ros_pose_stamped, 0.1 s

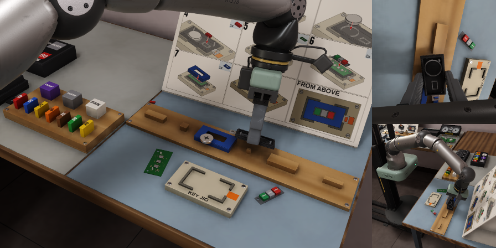R 610 -288 47, -34 -6 -94, -91 -24 34, 38. Camera 36 -449 510, 70 37 -61, 49 -87 3
pose: {position: {x: 0.6098, y: -0.2878, z: 0.0467}, orientation: {x: 0.778, y: -0.604, z: -0.118, w: 0.129}}
gripper: {position: 0.0376}

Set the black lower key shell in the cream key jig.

pose: {position: {x: 0.5953, y: -0.2852, z: 0.0509}, orientation: {x: 0.861, y: -0.484, z: -0.125, w: 0.093}}
gripper: {position: 0.0334}
